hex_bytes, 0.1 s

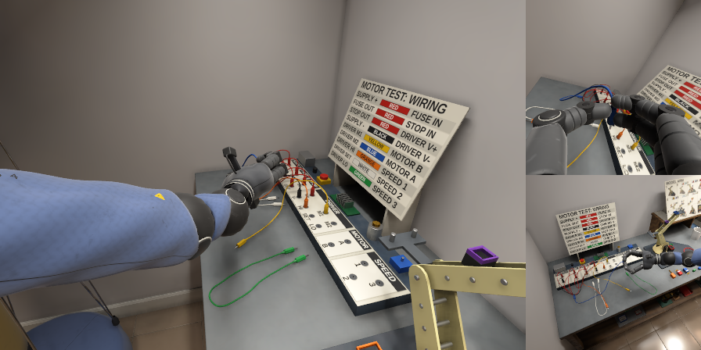R -5 300 616, 21 15 97, 91 -40 -14, 0, tips 0 -15 159, 15 6 161, -15 11 161. Base. Camera 538, 0 47 88, 100 0 0

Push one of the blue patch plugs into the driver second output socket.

7078C787173D7E18B5FFF8008007F48007F27F3800800800800800800
